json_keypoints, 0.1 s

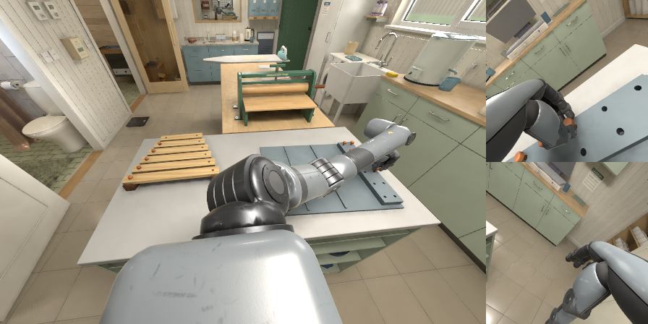R 586 -68 339, 0 0 -100, 100 0 0, 96, tips 17 -13 122, 29 106 123, 6 107 125, -18 107 121. L 716 501 63, 0 -1 -100, -100 1 0, 8, tips 17 -34 123, 25 -59 124, 6 -58 124, -13 -40 63. Base. Head 83 45. Camera 60 81 588, 8 70 -70, 99 -12 0
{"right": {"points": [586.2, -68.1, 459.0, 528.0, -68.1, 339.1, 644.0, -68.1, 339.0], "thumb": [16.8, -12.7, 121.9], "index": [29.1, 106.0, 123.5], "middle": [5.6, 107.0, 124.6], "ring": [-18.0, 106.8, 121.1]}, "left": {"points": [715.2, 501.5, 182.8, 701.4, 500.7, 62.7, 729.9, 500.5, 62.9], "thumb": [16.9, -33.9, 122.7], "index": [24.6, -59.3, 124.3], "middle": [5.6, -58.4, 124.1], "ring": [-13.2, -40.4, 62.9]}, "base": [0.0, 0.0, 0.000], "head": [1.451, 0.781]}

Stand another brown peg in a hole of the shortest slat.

{"right": {"points": [585.7, -68.2, 459.2, 527.7, -68.2, 339.3, 643.7, -68.1, 339.2]}, "left": {"points": [708.6, 503.4, 214.5, 699.0, 502.5, 94.5, 719.0, 502.6, 94.6], "thumb": [18.0, -45.0, 119.6], "index": [23.6, -52.3, 122.3], "middle": [5.6, -52.3, 122.1], "ring": [-13.2, -40.4, 59.9]}}
